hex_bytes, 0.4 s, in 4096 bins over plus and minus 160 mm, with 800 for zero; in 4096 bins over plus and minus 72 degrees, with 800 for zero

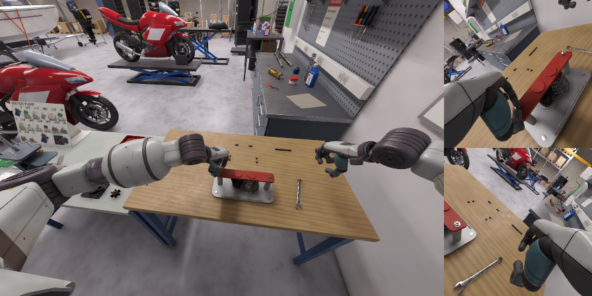R 426 491 387, 1 100 0, -14 0 99, 13, tips 24 34 133, 26 82 136, 8 54 93. L -11 553 419, 1 100 -1, -52 0 -85, 0, tips 24 -43 134, 28 -70 136, 9 -55 78. Base. Camera 670, 0 70 72, 100 0 0

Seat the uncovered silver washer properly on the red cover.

800800800800800800E2A8008008008008008008008008007FC80E7F58057FE58FFFF800800800800800800800800800800800800
